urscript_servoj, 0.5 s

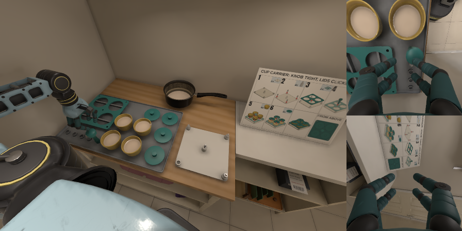R joints -34 29 31 135 49 -31 -7, 470 -374 630, 98 8 -20, 20 2 98, 36, tips 19 -26 131, 19 26 131, -19 26 131, -19 -26 131. L joints 84 124 -95 113 90 -79 1, 231 562 538, 0 -1 -100, -98 -21 0, 30, tips 19 23 131, 19 -23 131, -19 -23 131, -19 23 131. Torso joints 714. Base. Head 32 49. Camera 117 42 1012, 56 34 -75, 52 -85 0
servoj([-0.5884, 0.5019, 0.5448, 2.3588, 0.8520, -0.5433, -0.1181]) # right
rq_move(173) # right
set_thumb([0.019, -0.026, 0.131]) # right
set_index([0.019, 0.026, 0.131]) # right
set_middle([-0.019, 0.026, 0.131]) # right
set_ring([-0.019, -0.026, 0.131]) # right
servoj([1.4620, 2.1606, -1.6542, 1.9744, 1.5666, -1.3841, 0.0192]) # left
rq_move(186) # left
set_thumb([0.019, 0.023, 0.131]) # left
set_index([0.019, -0.023, 0.131]) # left
set_middle([-0.019, -0.023, 0.131]) # left
set_ring([-0.019, 0.023, 0.131]) # left
set_torso([0.714])
set_base([0.000, 0.000, 0.0000])
set_head([0.5500, 0.8512])

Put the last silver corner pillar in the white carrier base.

servoj([-0.5879, 0.5013, 0.5447, 2.3589, 0.8508, -0.5440, -0.1175]) # right
rq_move(174) # right
servoj([1.4455, 2.2008, -1.7088, 1.8363, 1.5803, -1.3212, -0.1157]) # left
rq_move(187) # left
set_middle([-0.019, -0.023, 0.132]) # left
